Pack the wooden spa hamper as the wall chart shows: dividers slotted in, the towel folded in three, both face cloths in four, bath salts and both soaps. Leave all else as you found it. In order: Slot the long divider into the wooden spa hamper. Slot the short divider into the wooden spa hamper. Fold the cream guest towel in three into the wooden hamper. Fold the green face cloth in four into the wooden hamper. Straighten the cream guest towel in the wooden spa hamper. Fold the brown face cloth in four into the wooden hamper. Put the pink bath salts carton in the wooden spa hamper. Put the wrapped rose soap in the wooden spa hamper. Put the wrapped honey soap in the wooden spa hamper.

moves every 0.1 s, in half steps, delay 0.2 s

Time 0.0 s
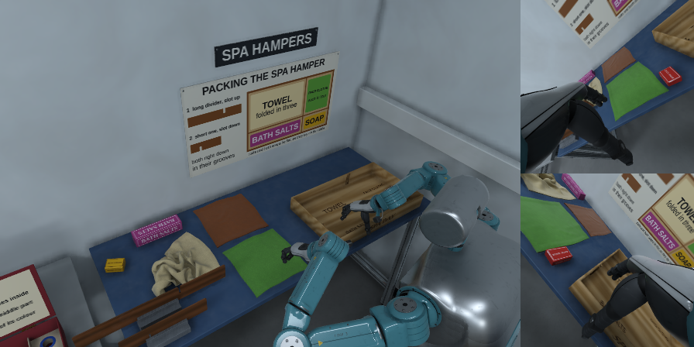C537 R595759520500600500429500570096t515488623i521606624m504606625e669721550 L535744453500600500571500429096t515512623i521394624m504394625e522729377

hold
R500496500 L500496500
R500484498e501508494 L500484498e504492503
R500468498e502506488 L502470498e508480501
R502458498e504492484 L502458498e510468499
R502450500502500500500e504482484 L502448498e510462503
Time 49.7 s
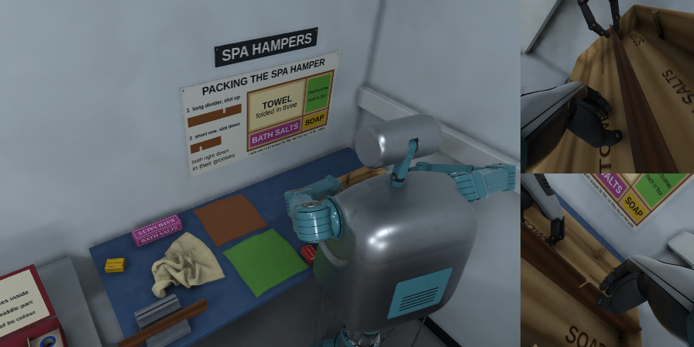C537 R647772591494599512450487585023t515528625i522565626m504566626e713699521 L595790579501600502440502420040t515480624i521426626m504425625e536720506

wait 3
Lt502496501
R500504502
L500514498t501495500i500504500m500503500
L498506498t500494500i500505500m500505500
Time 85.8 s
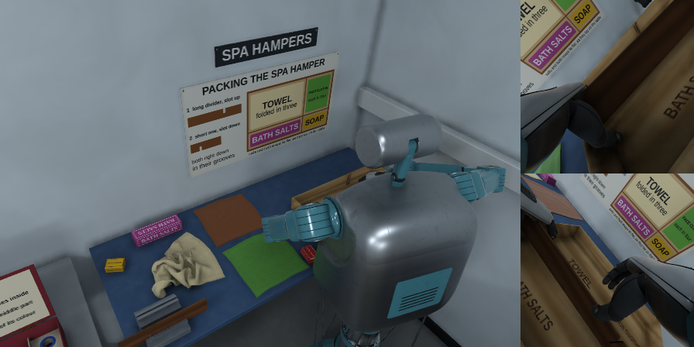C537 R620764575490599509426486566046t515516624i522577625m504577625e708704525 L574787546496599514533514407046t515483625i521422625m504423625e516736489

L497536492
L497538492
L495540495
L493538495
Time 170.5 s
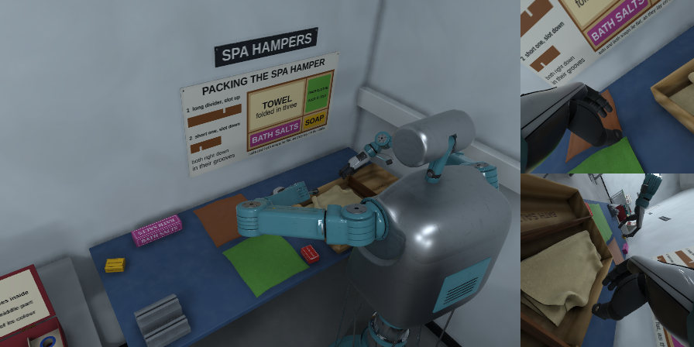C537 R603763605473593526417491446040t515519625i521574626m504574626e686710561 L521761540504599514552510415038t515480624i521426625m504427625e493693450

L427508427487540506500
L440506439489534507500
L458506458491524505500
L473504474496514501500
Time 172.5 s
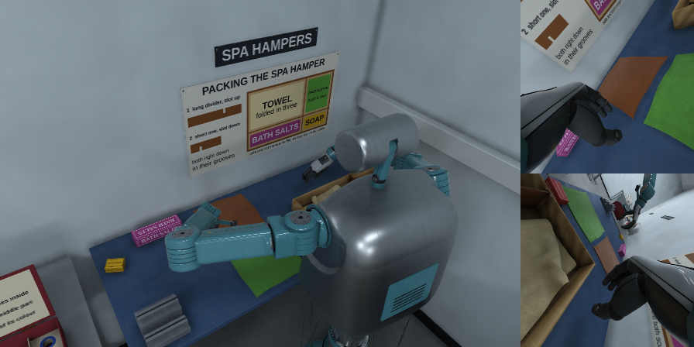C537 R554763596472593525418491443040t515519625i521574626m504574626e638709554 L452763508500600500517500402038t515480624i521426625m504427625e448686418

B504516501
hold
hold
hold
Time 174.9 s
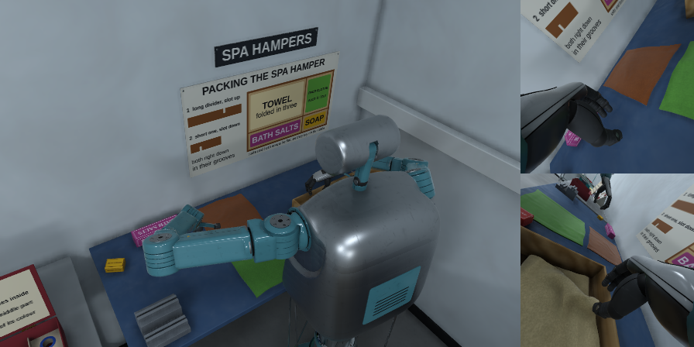C537 R566775585483598498402483489036t515521625i521572626m504572626e648713546 L444763505500600500518500402038t515480624i521426625m504427625e440686415

R500506498
hold
hold
hold
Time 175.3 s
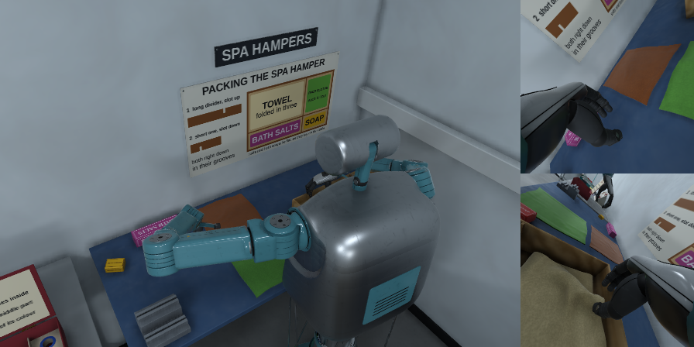C537 R566777584483598498402483489036t515521625i521572626m504572626e648714545 L444763505500600500518500402038t515480624i521426625m504427625e440686415

R500506500
R500514500
R500526500
R500532500e490510499
R500530500e490508499
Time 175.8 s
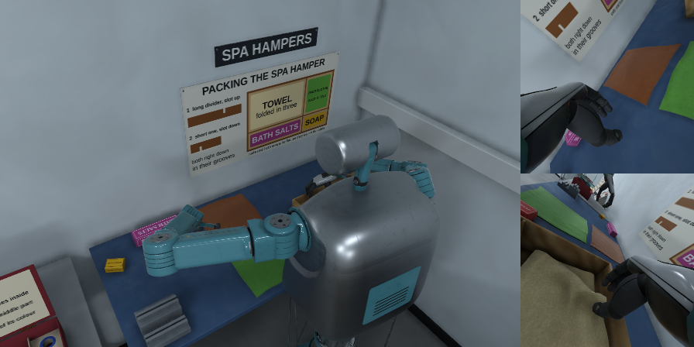C537 R566780584483598498402483489036t515521625i521572626m504572626e647715545 L444763505500600500518500402038t515480624i521426625m504427625e440686415

R500522502
Rm500501500
hold
hold
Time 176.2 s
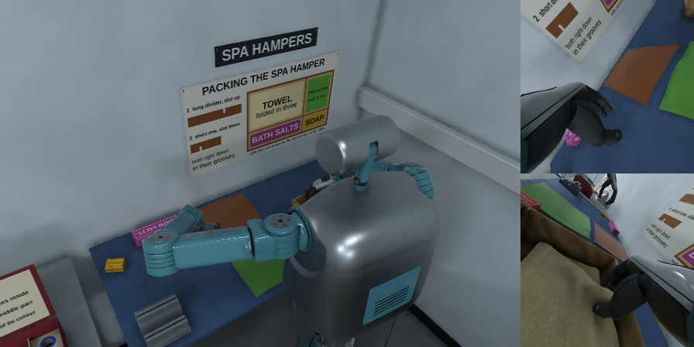C537 R566785584483598498402483488036t515521625i521572626m504572625e645717545 L444763505500600500518500402038t515480624i521426625m504427625e440686415

Rt500506500i500494500m500495500
hold
Rt500506500i500494500m500495500
Rt500505500i500494500m500495500
Rt500505500i500494500m500495500
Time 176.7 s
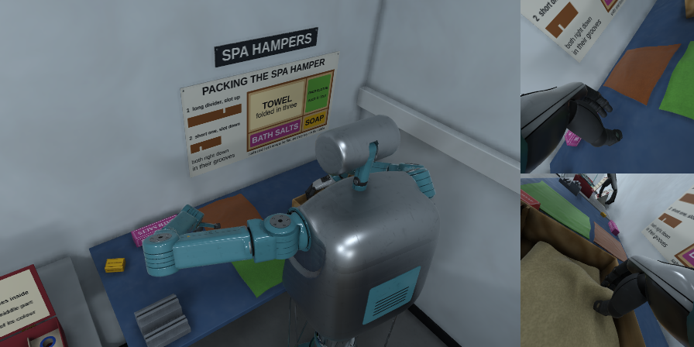C537 R566785585483598498402483489025t515527625i521566626m504567625e645717545 L444763505500600500518500402038t515480624i521426625m504427625e440686415

Rt500505500i500494500m500495500
Rt500505500i500494500m500495500
Rt500505500i500494500m500495500
Rt500506500i500493500m500495500
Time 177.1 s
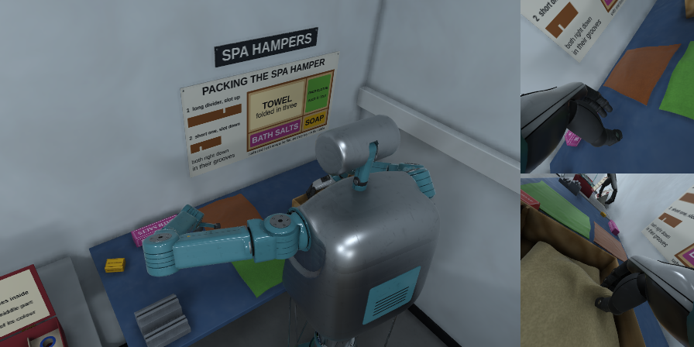C537 R566785585483599498402483489013t515532625i521559626m504561626e645717545 L444763505500600500518500402038t515480624i521426625m504427625e440686415

Rt500506500i500493500m500494500
Rt500507499i500492498m500494499
Rt500509499i500491498m500494500
Rt500504499i500495499m500494500
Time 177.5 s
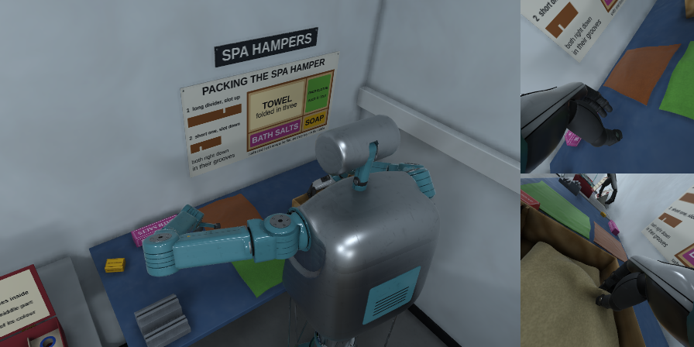C537 R566785584483598498402483489004t515535626i521554627m504554626e645717545 L444763505500600500518500402038t515480624i521426625m504427625e440686415

Rm500494500
Rt501510497i499494498m500497498
Rt502516496i499492497m500497497
Rt502520495i498490496m500497497
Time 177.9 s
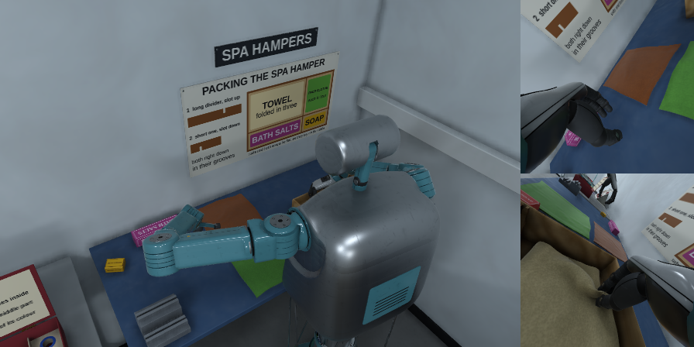C537 R566784585483599498402483489003t514533626i522551626m504551626e645717545 L444763505500600500518500402038t515480624i521426625m504427625e440686415

Rm500496497
R500498500i498490496
R500492500t503518494
R500482500499500504500
R500472498499498510500
R503468496497496518500
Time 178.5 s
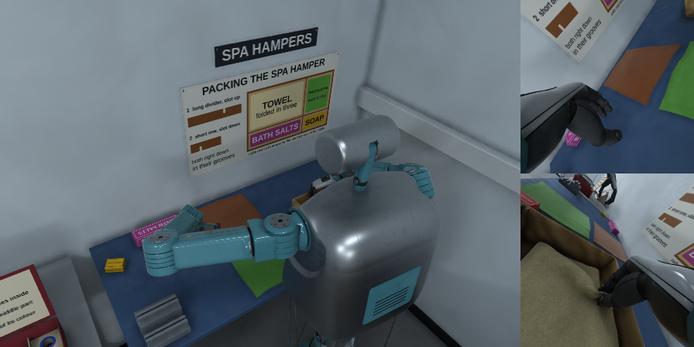C537 R566783584483598498402483489001t512535626i521551626m504552626e646716545 L444763505500600500518500402038t515480624i521426625m504427625e440686415

R503468496494494527500
R502470498493492533500t504518495
R502472498495490536500
R503476496496492532500
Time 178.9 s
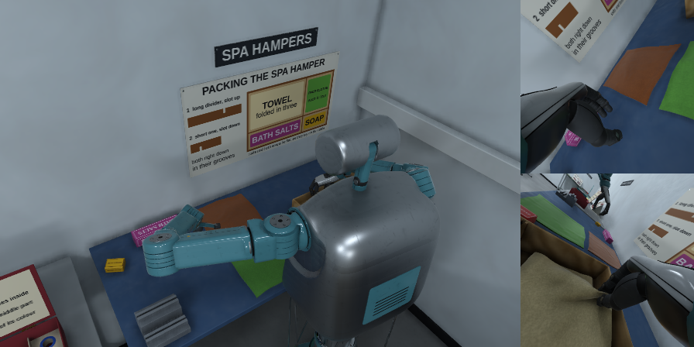C537 R566776584468594494407467486001t512535626i521551626m504552625e649718543 L444763505500600500518500402038t515480624i521426625m504427625e440686415

R500482498494496525500
R500490498496498516500
R500496500499498506500m501495498
hold
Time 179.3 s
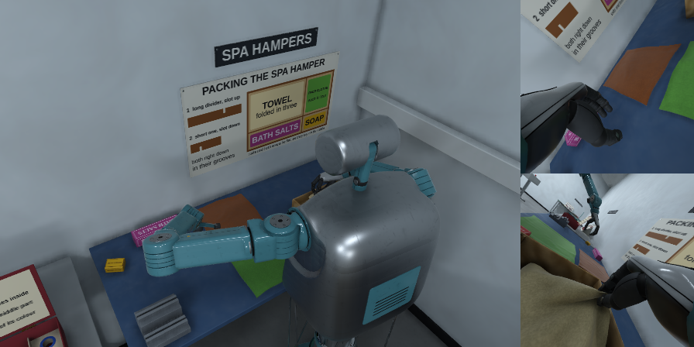C537 R565771583449585490416448484001t512535626i521551626m504552626e648722540 L444763505500600500518500402038t515480624i521426625m504427625e440686415

hold
hold
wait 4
R498504498500492502500
R494508497497484504500
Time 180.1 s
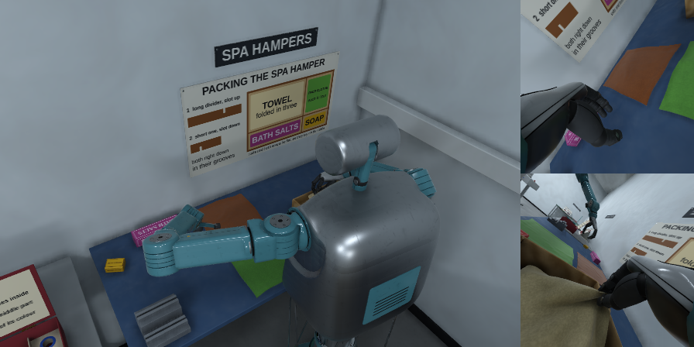C537 R565771583448585490417447483001t512535626i521551626m504552626e648722540 L444763505500600500518500402038t515480624i521426625m504427625e440686415

R490512497497474506500
R489514494497470506500
R485518490499476504500
R485520490500486502500
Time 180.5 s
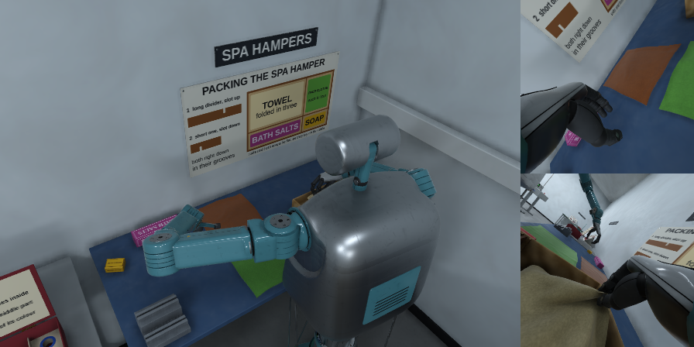C537 R564773582447583481422444473001t512535626i521551626m504551626e636723544 L444763505500600500518500402038t515480624i521426625m504427625e440686415

R485522490
R487524490
R495526493
R502524498
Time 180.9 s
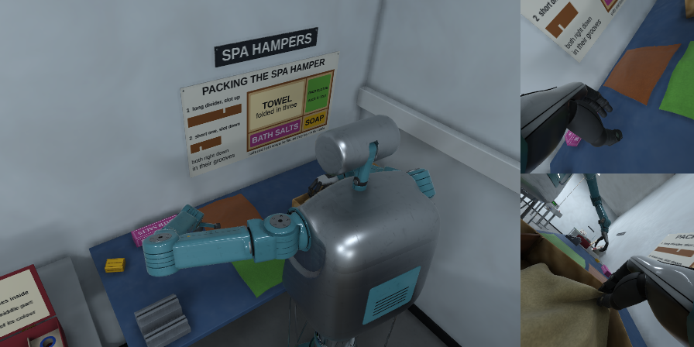C537 R561777580448582476426442466001t512535626i521551626m504551626e628724545 L444763505500600500518500402038t515480624i521426625m504427625e440686415

R506524501
R508522501
R506518499
R504512499m500496498
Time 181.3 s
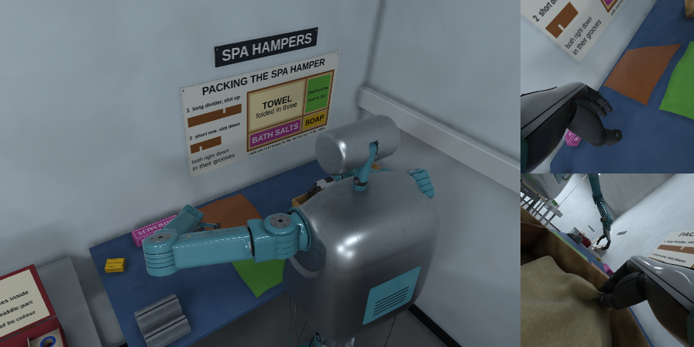C537 R562783579448582476425443466001t512535626i521551626m504551626e623725544 L444763505500600500518500402038t515480624i521426625m504427625e440686415

R502506500t503511497i500497499m500501499
Rt503498498i500510501m500511500
Rt503489499i500514500m500517501
Rt503488499i500518500m500515500
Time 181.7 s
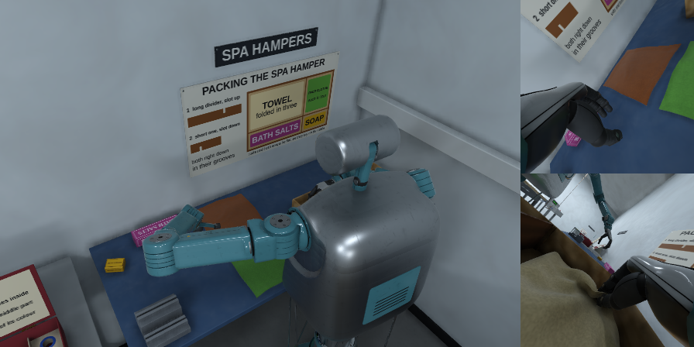C537 R562785579448582476425443466002t512535626i521552626m504553626e621725545 L444763505500600500518500402038t515480624i521426625m504427625e440686415

Rt501490499i500516498m500509499
Ri500508499
hold
hold
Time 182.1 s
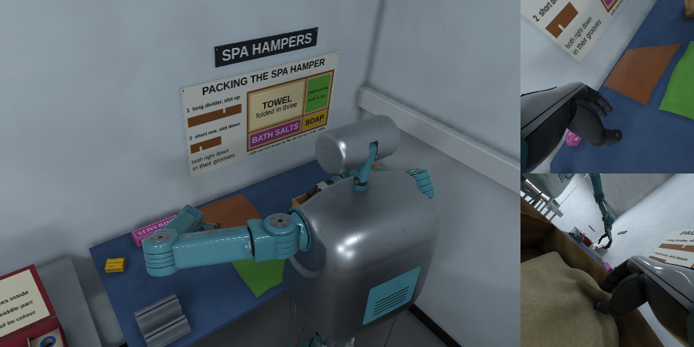C537 R562785579448582476425443466031t515524624i521570626m504569625e621725545 L444763505500600500518500402038t515480624i521426625m504427625e440686415

R498500500t500498501
R498500498
R498498498
R498498498
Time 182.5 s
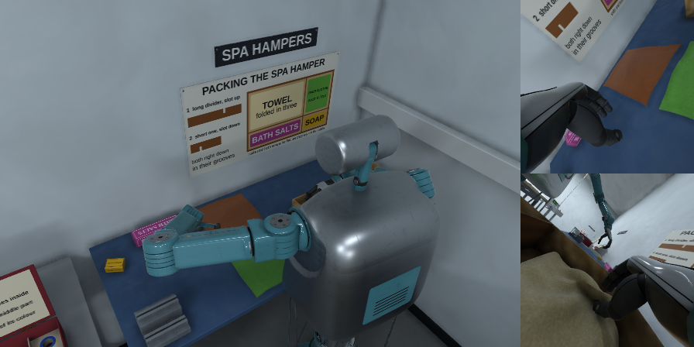C537 R562785579448582476425443466033t515522624i521571626m504570625e621725544 L444763505500600500518500402038t515480624i521426625m504427625e440686415

R496496497t500500501
R496492497t500501500
R500478500
R502464500e548490503
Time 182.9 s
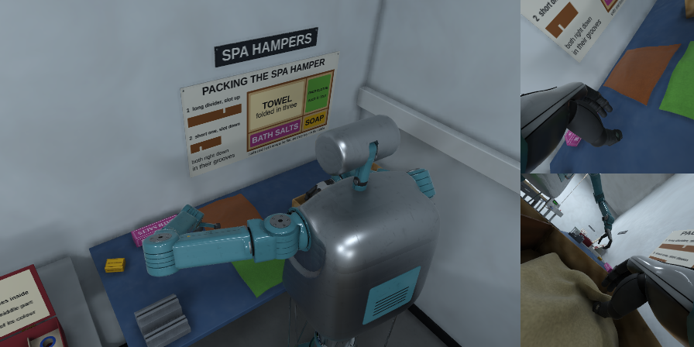C537 R561784579448582476425443466033t515522625i521571626m504570625e624725544 L444763505500600500518500402038t515480624i521426625m504427625e440686415

R504450499
R504442499
R504440499
R504444499
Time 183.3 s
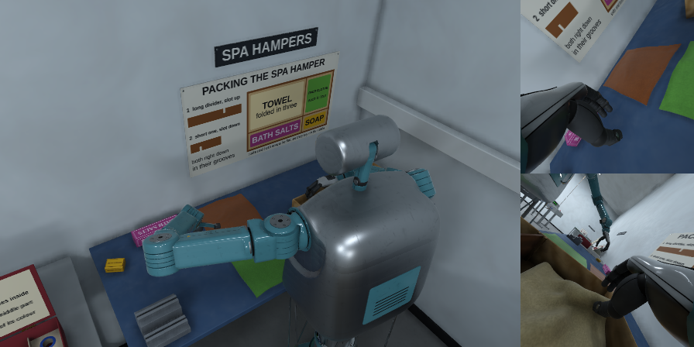C537 R562774579448582476425443466033t515523625i521571626m504570625e635723544 L444763505500600500518500402038t515480624i521426625m504427625e440686415

R504458501
R502474500
R500488500
R500496500
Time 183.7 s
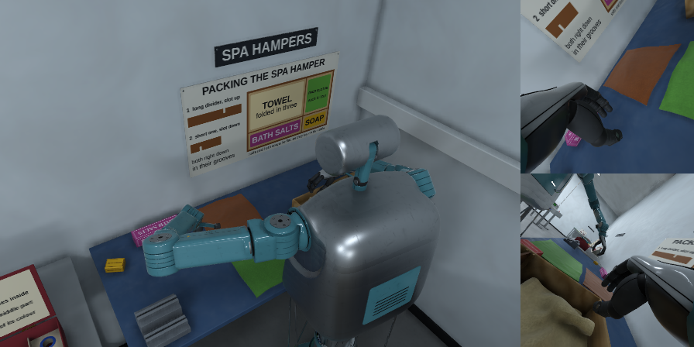C537 R563765579448582476425443466033t515523625i521571626m504570625e641720545 L444763505500600500518500402038t515480624i521426625m504427625e440686415

hold
hold
R493500489500506498500t500497500i500502500m500503501
R486502474499512494500 L502500500
R473504448498522488500i500502500 L513504496500498500500
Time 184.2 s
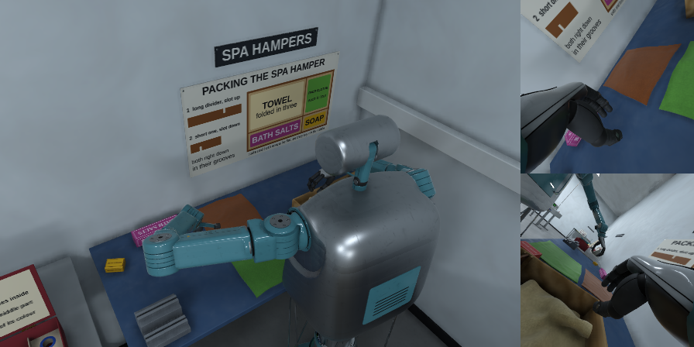C537 R563764578448582476425443466033t515523625i521571626m504570625e642720544 L444763505500600500518500402038t515480624i521426625m504427625e440686415

R462504428497532481500m500501500e570486478 L523510493500496500500
R459502421497536481500e561476486 L536516489500494500500
R460500426496534483500 L546520486500494500500
R461500430498532484500 L551520485500494500500
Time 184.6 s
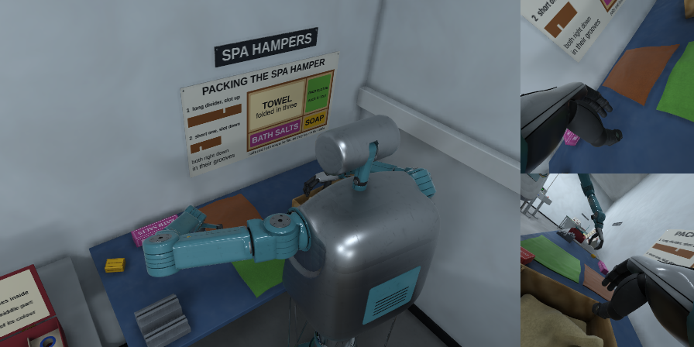C537 R556765567454587484414451482038t515520625i521573626m504573626e654718540 L448764504500600500520500402038t515480624i521426625m504427625e440687415

R466500441498528488500 L546518486500494500500
R474498454497522492500 L540516489500494500500
R479500461497516493500 L536516491500494500500
R481500463497514493500 L534516491500494500500
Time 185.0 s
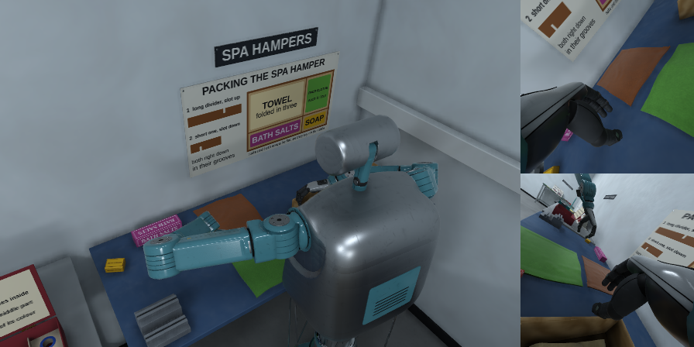C537 R549766554461592492408461502038t515520624i521573626m504573626e656710543 L458768501500600500524500403038t515480624i521426625m504427625e440689416

R481500463497514492500 L534514491
R480500467499516492500e489554474 L534512491500496500500
R477502464499520490500e483570465 L538516487500494500500
R461510436499532482500e451604447 L568530479498490500500
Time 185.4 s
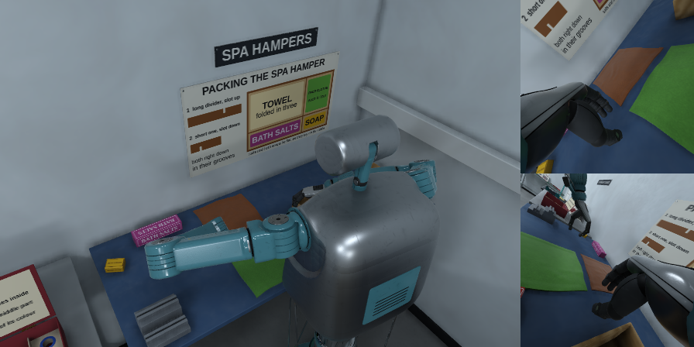C537 R545766546465594494407466513038t515520625i521573626m504573626e654716541 L465771499500600501528501404038t515480624i521426625m504427625e440692417

R446518412497548475500e409626429 L593544473498486500500
R444532409496560471500e381622416 L590548474500486500500
R449548418496562469500 L572550478500490500500
R459566434496556471500 L546548486500494500500
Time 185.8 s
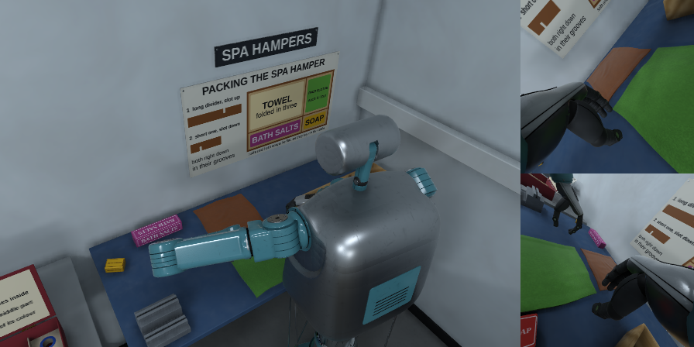C537 R536769531478598499410480538038t515520625i521573626m504573626e638740528 L480779494500600500536500407038t515480624i521426625m504427625e441701426

R471574451497544475500 L525544493
R484570469498528484500 L510532497
R492556483499514490500 L502520498
R497536493
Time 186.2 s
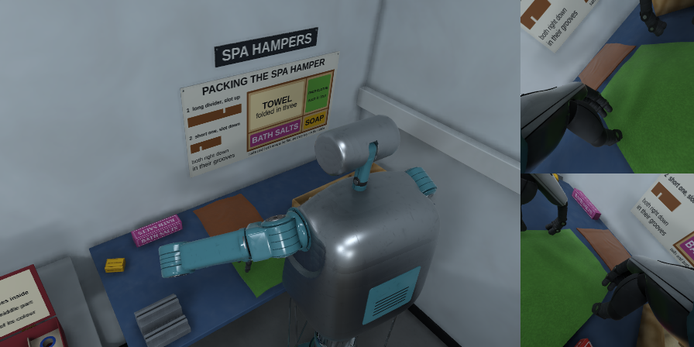C537 R529783519497600500428498569038t515520625i521573626m504573626e619751512 L489788492500600500540500408038t515480624i521426625m504427625e444710430

R498520498
R500510500500500500500
hold
hold
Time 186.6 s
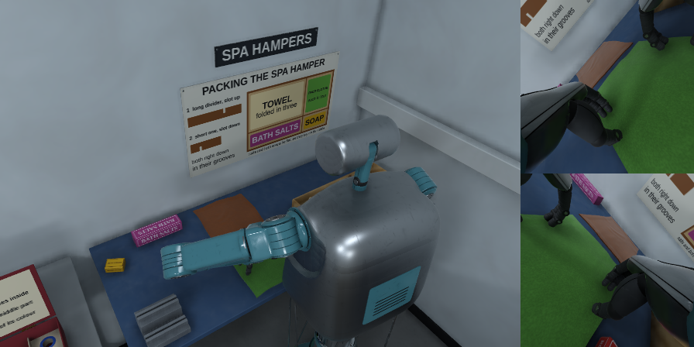C537 R529789518500600500431500572038t515520625i521573626m504573626e618751510 L489790492500600500539500408038t515480624i521426625m504427625e445710430

hold
R500504500 L500504502
R500510502 L500510502
R500516502 L502510502
R500514500
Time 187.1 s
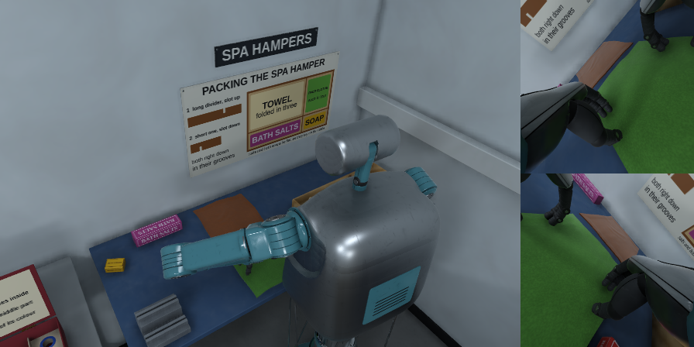C537 R529790518500600500431500572038t515520625i521573626m504573626e618751510 L489790492500600500539500408038t515480624i521426625m504427625e445711430

R502510500t500506500i500495500m500495500 L500504500t500495500i500504500m500504500
Rt500506500i500495500
R502508498i500495500m500495500 Li500504500m500504500
Rt500505499i500497499m500499500 L500504500t500499500i500501500m500500501
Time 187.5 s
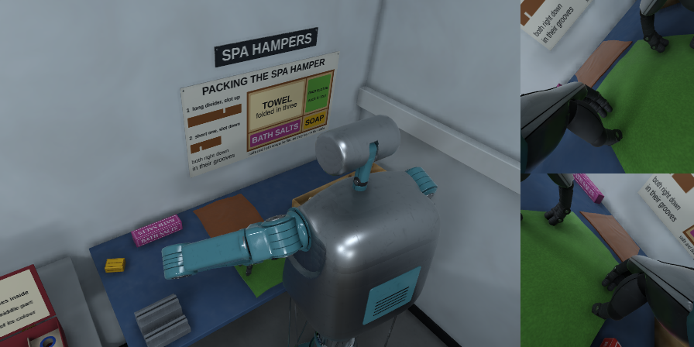C537 R528792518500600500431500572034t515522625i521571626m504571625e618751510 L489791492500600500539500408034t515478624i521428625m504429625e445711431

R502506498t501510497i500493498m500497499 Lt500495499i500503500m500501500
Rt501516496i500490498m500496499 Lt501488498i500507499m500503499
L500506500t501484496i499510498m500505498
Rm500497500 Lt501487497i499509498m500505499
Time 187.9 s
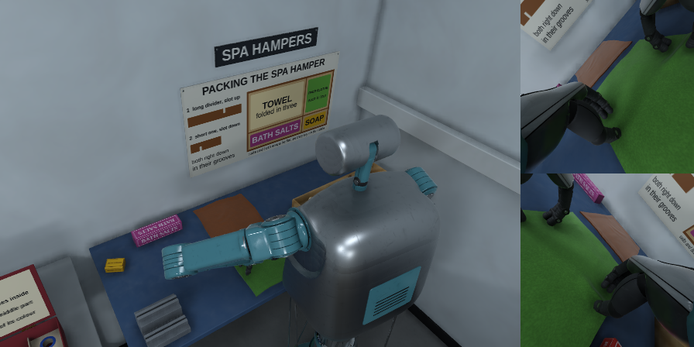C537 R529792518500600500431500572020t516530623i521564624m504566624e618752510 L489791492500600500539500408027t515474624i521431625m504431625e445711431

R502506500t500501500 Lt500494499i500505499m500504500
Rt500498501i499500500 Lt500501501i500501500m500502501
Rt499497502i500501501m500500501 Lt499504502i500499501
R502508498t499496502 L498504498
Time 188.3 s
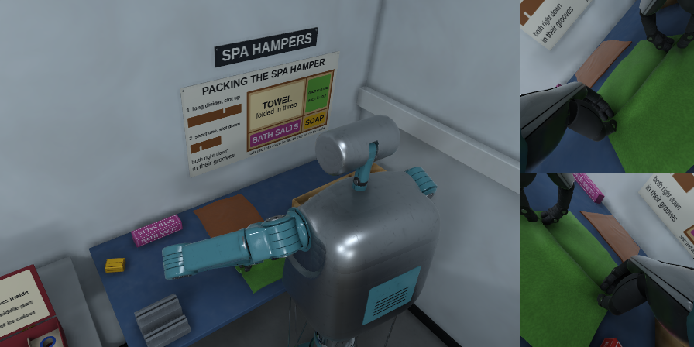C537 R528792518500600500431500572008t516538622i521559624m504563624e618752510 L489792492500600500539501408008t516461621i521440623m504437624e445711431

Rt499496502i500502501 L498506498t499504501i500498501
R502508498i500501501m500500501 Lm500501501
R502506498t500501500i500499500m500499501 Lt500499500i500501500m500502500
Rt501506498i500495499m500497500 Lt501494498i500504499m500504499
Rt501507498i500495498m500496499 Lt501490497i500506498m500504499
Rt500505499i500496499 L501504496
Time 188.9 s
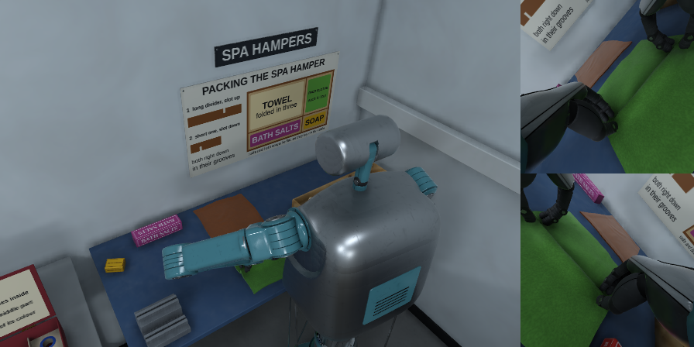C537 R528792518500600500431500572009t516536623i521559625m504561624e618752510 L489792492500600501539501408008t516463622i521441624m504439624e445711431

Rt500508497i500495498m500497499 L501504496i500505499
Rt501510497i500494498m500497499 Lt500493498m500502500
Ri499493498 L498506498i500505499
Li500506498m500503499
R502508500t500510497m500496500 Lt500492497m500503499
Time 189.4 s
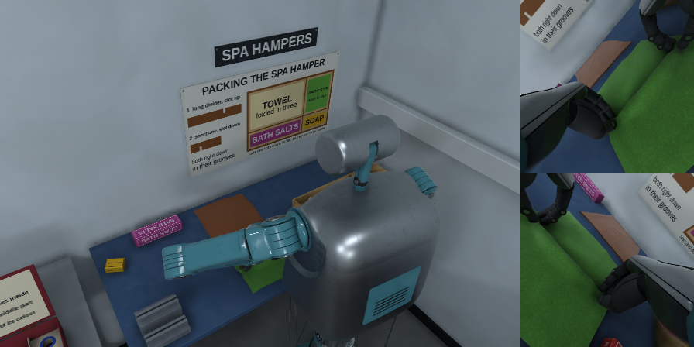C537 R528792518500600500431500572004t516538623i520556624m504559624e618752510 L489792492500600501539501408002t516459622i521443624m504442624e445711431

hold
Rm500496499
Rt501511496i500493498m500496499
hold
R502502500 L500500498496498497500
R502490500496500497500i500493497 L498488498
R502470500493500495500 L498470500494500497500
R500448500491500493500t500511496 L498448500491500495500
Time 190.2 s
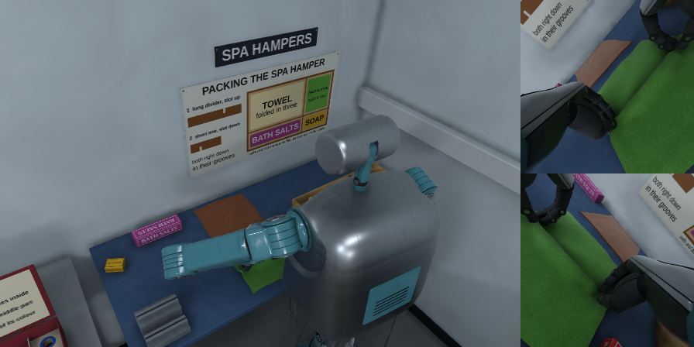C537 R529791518500600499431501572003t516539623i521556624m504557624e618752510 L489791492501600499540499408001t516459622i521443624m504443624e445711430

R503432496487500490500m500497499 L502432498485500490500
R508426489482500487500i499493498 L508428489480500485500i499506498
R513426480476500483500e457486518 L515426480476500483500e486448500
R518426472471500480500e453474536 L520424473472500482500
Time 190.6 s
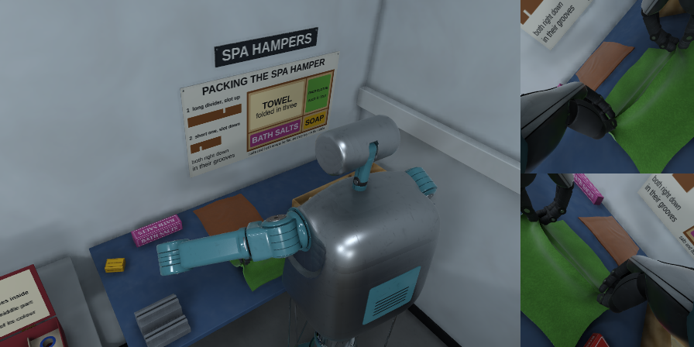C537 R529780517506599491431510572003t516539623i521556624m504557624e615751512 L490780491506599491540490409001t516459622i521443624m504443624e443705429

R518430474471502480500t501511496i500492497e453466548 L518430474470500482500
R510438483474502482500m500497498e458458557 L510438483474498482500m500502499
R495460507486504488500e467450564 L495460507481496489500
R474490539497506493500e479446564 L474490539492494499500
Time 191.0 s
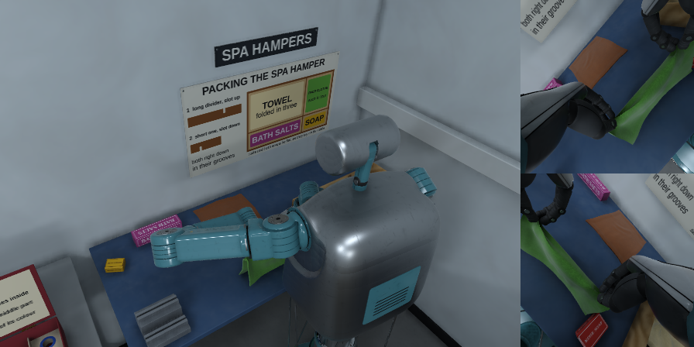C537 R533763511519593470435535567002t516539623i521555624m504557624e604744522 L494763485520593471537465414001t516459622i521443624m504443623e440693429

R459516563506508499500e488446559 L459516563501492506500m500501500
R451530574512510504500e490446555 L451532572509490509500
R451538574515510508500e492458541 L449540572512490512500
R454546568519510511500e494480517 L452548566516492514500t501492497
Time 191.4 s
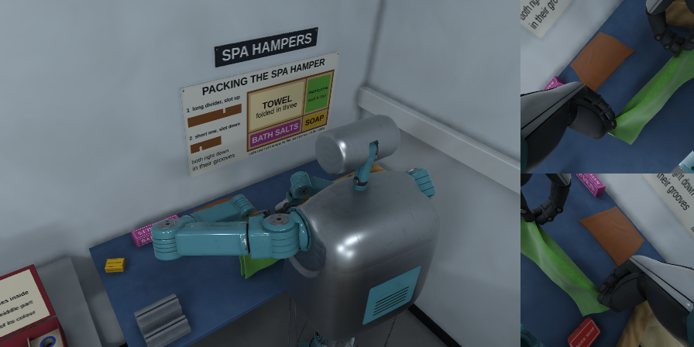C537 R526764522520594471439535572001t516539623i521555624m504556624e600732534 L486764496520594471542465416001t516459622i521443624m504444624e440693435

R459550565521510511500 L457550561518492517500
R461552559520508513500 L460552557518492515500m501502499
R464552554518506513500 L462552551518492513500
R469552548519504511500 L467552546516494512500
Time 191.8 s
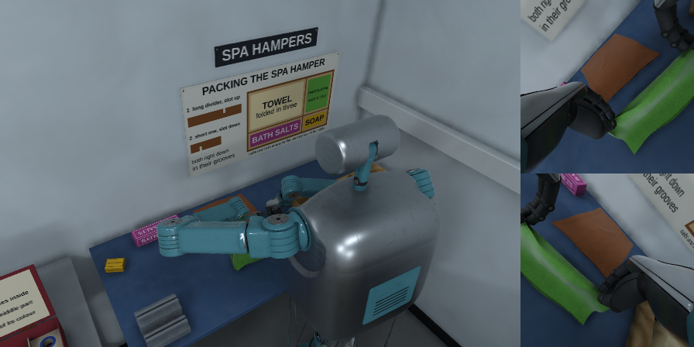C537 R517774536511598483443521579001t516540623i521555624m504556624e598730536 L477774510512598482550479416000t516459622i521443624m504444624e442698442

R472552542519504511500 L472552540516496512500
R472550540516504512500 L472550539516496512500i500507498
R477544535515502510500 L475544531513498510500
R484534524511502508500 L483532524509498507500
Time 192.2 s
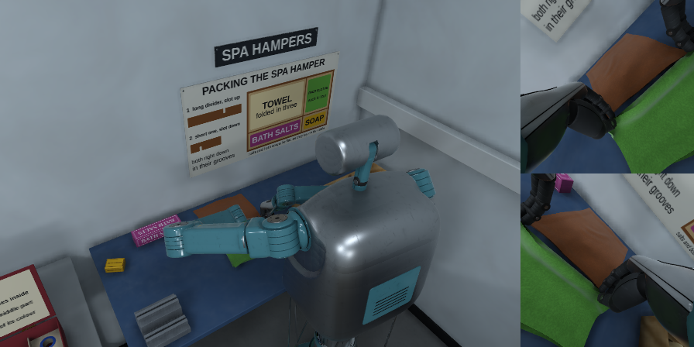C537 R510785546504600495444507583001t516540623i521555625m504556623e596732533 L470785520504600494555493417000t516458622i521443624m505444623e445705446

R490520513t501508497i499494498m500499500 L490518513507498505500t500494498i499505498m499500500
R497508506t500499500i500502500m500505501 L497508506t500503501i499498500m499495501
R499502504502500502500t500488502i500511501m500511502 Lt499513502i500490501m500489502
R500502502t500484502i500513501m500512502 Lt499517502i500488501m500488501
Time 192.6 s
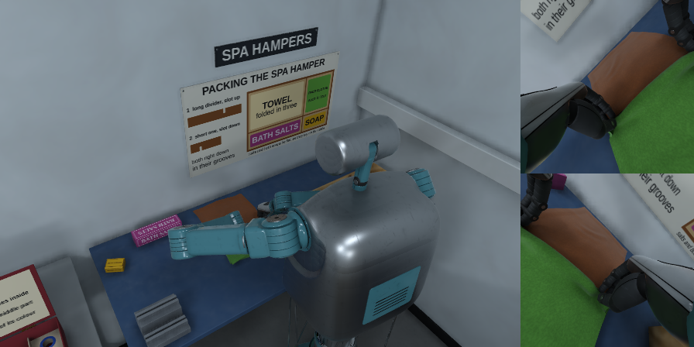C537 R508789550501600499445501584002t515540622i521556625m504557624e594733531 L468790524500600499556499417001t516459622i521443624m504442624e447709447

Rt499484502m500508501
Rt499492501i500505500 Lt500507501
Rt500498500
hold
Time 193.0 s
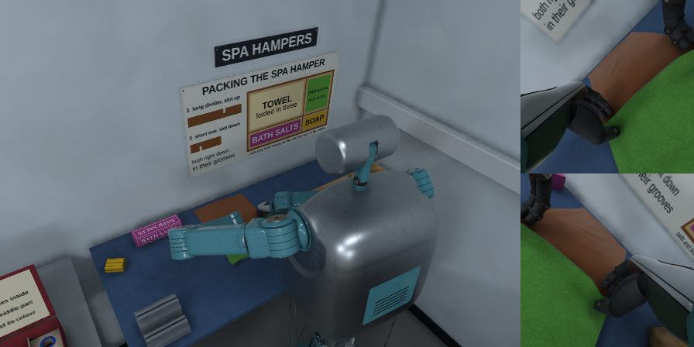C537 R508790550500600500445500584030t515524625i521569626m504569626e595733531 L468790524500600499556499417029t515475624i521431625m504431625e447709447

hold
hold
R500498500
L500498500
